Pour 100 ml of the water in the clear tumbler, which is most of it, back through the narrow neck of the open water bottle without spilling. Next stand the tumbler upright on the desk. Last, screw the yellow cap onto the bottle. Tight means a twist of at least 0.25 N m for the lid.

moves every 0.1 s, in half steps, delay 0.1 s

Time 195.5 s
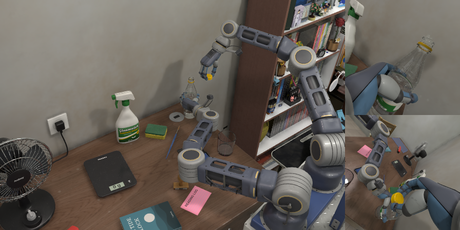C540 R544743602500600500417500444024t513520605i520556605m505557605r492537547e633707577 L529781617514513598599500486043t513493606i517437605m503438605r489436602e524767491

R481512479 L535492439
R487512485 L530492449
R492512489 L522494462
R493510490 L513496476
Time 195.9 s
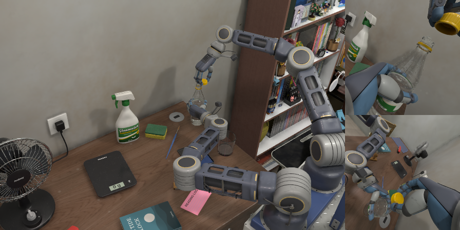C540 R540746597500600500417500444024t513520605i520556605m505557605r492537547e631707577 L537780603514513598599500486043t513493606i517437605m503438605r489436602e520766481

R495508493 L506498488
R497504495
Lt499488500m500506498r501506499
L502496499
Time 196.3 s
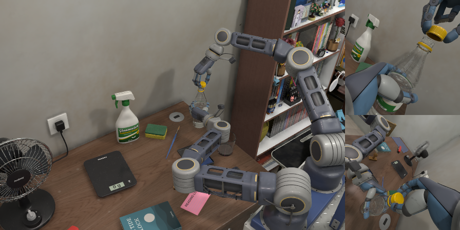C540 R538748596500600500417500444024t513520605i520556605m505557605r492537547e631708577 L538780600514513598599500486043t513493606i517437605m503438605r489436602e520767480

R502498499
hold
hold
R502500499t501521493m499491497
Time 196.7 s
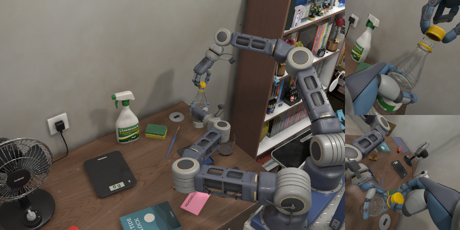C540 R538748596500600500417500444024t513520605i520556605m505557605r492537547e631708577 L538780600514513598599500486043t512493605i517438605m503438605r490436602e520767480

R502502499500500503500
R500506500
R500506497
R500508497
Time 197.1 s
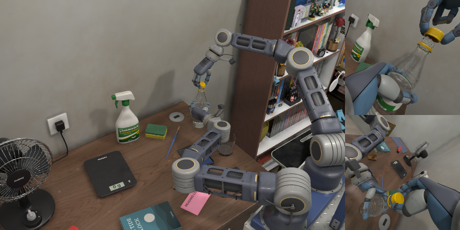C540 R538749596499600500417499444024t513521604i520557605m504557605r492537547e631708577 L538780600514513598599500486043t512493605i517438605m503438605r490436602e520767480

R502508499
R502508499
R502508499
R502508499
